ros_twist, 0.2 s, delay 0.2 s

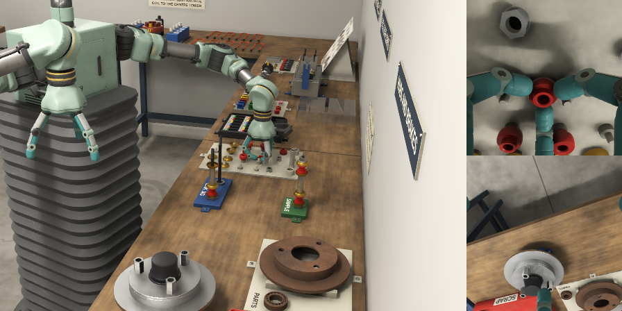R 383 -370 283, 0 0 -100, 55 84 0, 142, tips 0 -82 147, 71 41 147, -71 41 147. L 517 363 4, 1 -1 -100, 76 -65 2, 23, tips 0 18 130, 18 -10 133, -17 -9 134. Base. Camera 1246 -1190 776, -43 81 -40, 87 49 3

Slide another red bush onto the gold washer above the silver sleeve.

right_twist: {linear: {x: -0.001, y: 0.002, z: 0.001}, angular: {x: 0.00, y: 0.00, z: 0.00}}
right_gripper: {position: 0.142}
right_thumb: {thumb_x: 0.000, thumb_y: 0.000, thumb_z: 0.000}
right_index: {index_x: 0.000, index_y: 0.000, index_z: 0.000}
right_middle: {middle_x: 0.000, middle_y: 0.000, middle_z: 0.000}
left_twist: {linear: {x: 0.000, y: 0.000, z: 0.000}, angular: {x: 0.00, y: 0.00, z: 0.00}}
left_gripper: {position: 0.006}
left_thumb: {thumb_x: 0.000, thumb_y: -0.042, thumb_z: -0.025}
left_index: {index_x: -0.053, index_y: 0.032, index_z: -0.044}
left_middle: {middle_x: 0.051, middle_y: 0.029, middle_z: -0.044}
cmd_vel: {linear: {x: 0.000, y: 0.000}, angular: {z: 0.00}}
